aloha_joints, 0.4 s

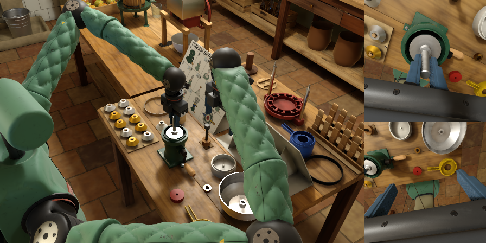R joints 120 48 -89 112 -62 103 -112, 634 -184 394, 0 0 -100, 0 -100 0, 110. L joints 125 37 -116 120 112 -74 82, 633 89 190, 0 0 -100, 16 -99 0, 15. Torso joints 468. Base. Camera 68 -828 1112, 42 64 -65, 84 -55 0
[2.187, 0.649, -2.028, 2.091, 1.962, -1.294, 1.439, 0.14, 2.095, 0.829, -1.552, 1.950, -1.090, 1.805, -1.960, 1.00, 0.468, 0.000, 0.000, 0.000]

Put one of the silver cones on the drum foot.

[2.187, 0.649, -2.027, 2.089, 1.964, -1.297, 1.437, 0.37, 2.094, 0.829, -1.552, 1.950, -1.090, 1.804, -1.960, 1.00, 0.468, 0.000, 0.000, 0.000]
